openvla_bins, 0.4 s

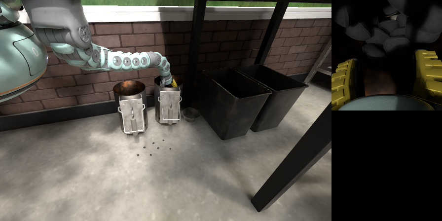R 21 -150 1017, 20 60 77, -98 8 19, 63. Camera 719, 2 -80 -60

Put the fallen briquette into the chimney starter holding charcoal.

127 117 116 128 128 128 255
